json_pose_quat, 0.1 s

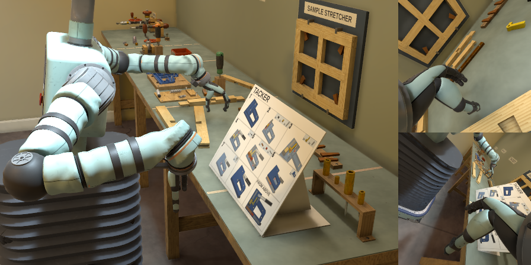R 221 -421 141, 0 0 -100, 34 94 0, 81, tips 13 -10 103, 18 89 104, 3 90 105. L 565 334 68, 0 -3 -100, -99 13 0, 53, tips 13 -7 105, 18 -72 105, 4 -72 106. Base. Camera -10 -1367 693, 26 89 -37, 96 -28 0
{"right": {"position": [0.221, -0.421, 0.141], "rotation": [0.002, -0.174, -0.985, 0.002], "gripper": 0.081, "thumb": [0.013, -0.010, 0.103], "index": [0.018, 0.089, 0.104], "middle": [0.003, 0.090, 0.105]}, "left": {"position": [0.565, 0.334, 0.068], "rotation": [0.009, 0.659, -0.752, 0.010], "gripper": 0.053, "thumb": [0.013, -0.007, 0.105], "index": [0.018, -0.072, 0.105], "middle": [0.004, -0.072, 0.106]}, "base": [0.000, 0.000, 0.000]}

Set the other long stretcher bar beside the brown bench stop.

{"left": {"position": [0.520, 0.328, 0.067], "rotation": [0.003, 0.633, -0.774, 0.003], "gripper": 0.056, "thumb": [0.013, -0.005, 0.105], "index": [0.018, -0.073, 0.105], "middle": [0.004, -0.073, 0.106]}}
